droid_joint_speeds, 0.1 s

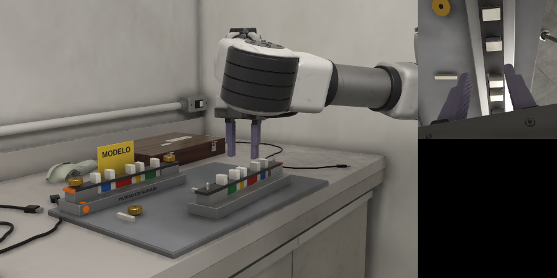R joints -74 95 79 123 -100 -96 21, 627 83 108, 1 0 -100, -95 -32 -1, 42. Torso joints 663. Camera -52 834 317, 71 -68 -18, -69 -72 -2

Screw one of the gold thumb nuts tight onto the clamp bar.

[0.48, 0.20, 0.19, -0.33, -0.02, 0.16, -1.59, 0.62, 0.008]
